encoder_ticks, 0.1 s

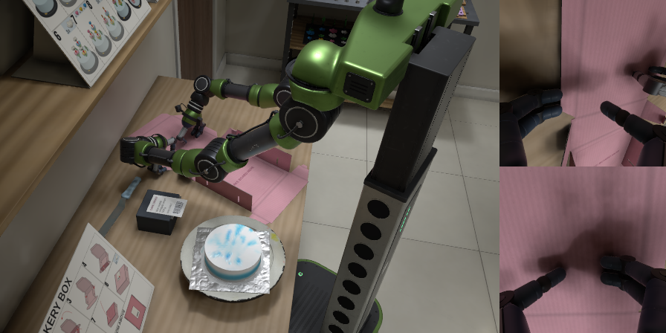R joints -9 38 44 43 -74 87, 689 -50 3, 10 4 -99, 0 -100 -4, 44, tips 0 -31 130, 12 31 131, -12 30 129. L joints 5 36 41 67 -90 76, 657 111 23, 0 -46 -89, 0 -89 46, 49, tips 0 32 129, 12 -34 132, -12 -34 132. Torso joints 638. Base. Camera -281 1068 1221, 38 -63 -68, -83 -56 5
1949,2478,2550,2534,1210,3039,44,0,-31,130,12,31,131,-12,30,129,2108,2463,2512,2805,1026,2914,49,0,32,129,12,-34,132,-12,-34,132,638,0,0,2048

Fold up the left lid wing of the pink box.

1950,2482,2517,2545,1229,3016,49,0,-33,131,12,31,132,-12,36,136,2100,2462,2518,2813,1029,2923,34,0,32,129,12,-24,129,-12,-24,129,637,0,0,2048
